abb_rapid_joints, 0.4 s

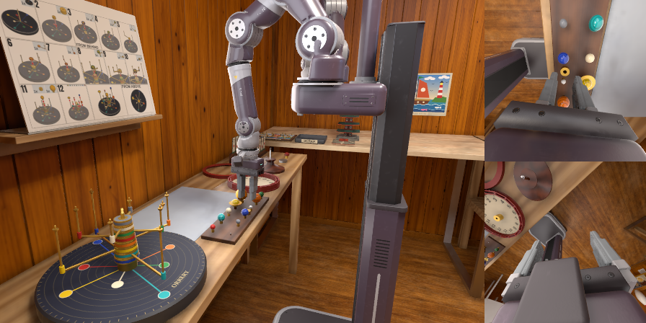R joints 66 11 37 115 0 17 -37, 177 -448 297, 0 0 -100, -47 -88 0, 94. L joints -8 33 79 78 4 -10 -95, 268 159 80, 1 1 -100, 98 -17 0, 31. Torso joints 931. Base. Camera -37 1040 426, 33 -91 -24, -94 -34 0
T_ROB_R: MoveAbsJ [65.7,10.7,37.3,115.1,-0.1,16.8,-37.3], vmax, fine, tool0;
T_ROB_R: g_MoveTo 94.0;
T_ROB_L: MoveAbsJ [-8.4,33.0,78.8,78.3,3.8,-10.5,-95.3], vmax, fine, tool0;
T_ROB_L: g_MoveTo 31.2;
Set_torso [930.7];
Set_base [0.0,0.0,0.0];

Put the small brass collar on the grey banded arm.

T_ROB_R: MoveAbsJ [65.8,10.8,37.4,115.1,0.0,16.8,-37.5], vmax, fine, tool0;
T_ROB_L: MoveAbsJ [-8.9,38.5,78.8,73.5,1.6,-11.4,-92.6], vmax, fine, tool0;
Set_base [-0.1,0.0,0.0];
